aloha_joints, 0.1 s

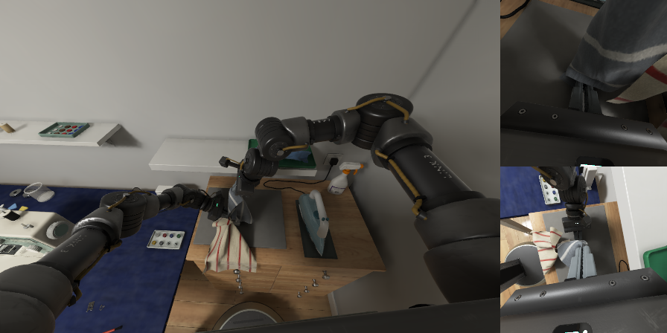R joints 93 14 -99 111 -61 -20 -82, 512 12 1156, 31 36 -88, 95 -14 28, 2. L joints 60 13 -111 46 -21 41 -141, 549 40 889, -12 -78 -62, -99 15 0, 6. Torso joints 947. Base. Head -5 45. Camera 131 -7 1645, 70 -6 -71, -9 -100 0
[1.045, 0.229, -1.932, 0.798, -0.366, 0.715, -2.470, 0.05, 1.628, 0.243, -1.732, 1.930, -1.058, -0.356, -1.436, 0.02, 0.947, 0.000, 0.000, 0.000, -0.087, 0.787]

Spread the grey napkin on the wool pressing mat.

[1.045, 0.230, -1.931, 0.803, -0.365, 0.710, -2.469, 0.07, 1.628, 0.243, -1.732, 1.929, -1.058, -0.356, -1.437, 0.03, 0.947, 0.000, 0.000, 0.000, -0.087, 0.787]
